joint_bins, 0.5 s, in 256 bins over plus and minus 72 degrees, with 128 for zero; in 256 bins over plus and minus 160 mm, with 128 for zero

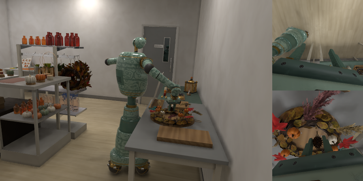R joints 94 125 -125 88 127 -74 -99, 68 -627 138, 7 25 -96, -96 26 0, 31. L joints -67 60 81 131 135 -130 1, 195 500 324, 0 0 -100, 83 55 0, 80. Torso joints 457. Base. Camera -1073 -1949 683, 49 85 -22, 87 -49 4

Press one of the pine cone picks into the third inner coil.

130 127 125 126 128 129 126 50 128 128 128 128 128 128 128 185 128 128 128 128
